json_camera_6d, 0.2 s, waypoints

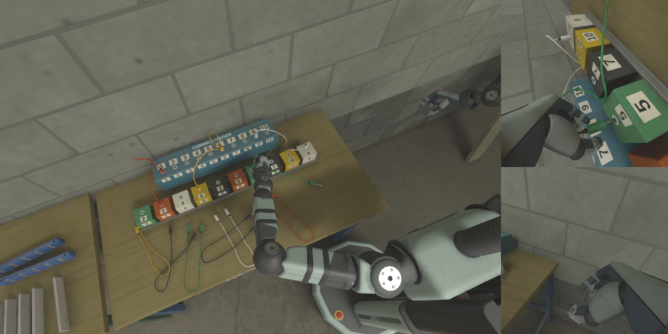R 673 -222 1016, -51 52 69, -24 -85 47, 15, tips 13 20 104, 12 59 106, 6 36 62, -8 34 55. L 16 -14 1128, -55 -12 82, -62 72 -31, 15, tips 13 -20 104, 12 -59 106, 5 -37 62, -8 -33 56. Base. Camera 1915, -6 -46 -89
{"right": {"position": [0.673, -0.222, 1.016], "rotation": [-0.830, -0.074, -0.553, -0.235, -0.852, 0.467], "gripper": 0.015, "thumb": [0.013, 0.020, 0.104], "index": [0.012, 0.059, 0.106], "middle": [0.006, 0.036, 0.062], "ring": [-0.008, 0.034, 0.055]}, "left": {"position": [0.016, -0.014, 1.128], "rotation": [0.560, 0.682, 0.471, -0.617, 0.722, -0.312], "gripper": 0.015, "thumb": [0.013, -0.020, 0.104], "index": [0.012, -0.059, 0.106], "middle": [0.005, -0.037, 0.062], "ring": [-0.008, -0.033, 0.056]}, "base": [0.000, 0.000, 0.000]}

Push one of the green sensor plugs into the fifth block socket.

{"right": {"position": [0.673, -0.222, 1.016], "rotation": [-0.830, -0.074, -0.553, -0.235, -0.852, 0.467], "gripper": 0.015, "thumb": [0.013, 0.019, 0.105], "index": [0.012, 0.059, 0.105], "middle": [0.006, 0.036, 0.062], "ring": [-0.008, 0.034, 0.055]}, "left": {"position": [0.017, -0.014, 1.130], "rotation": [0.560, 0.682, 0.471, -0.617, 0.722, -0.313], "gripper": 0.008, "thumb": [0.013, -0.024, 0.104], "index": [0.012, -0.053, 0.105], "middle": [0.005, -0.037, 0.062], "ring": [-0.008, -0.033, 0.056]}, "base": [0.000, 0.000, 0.000]}
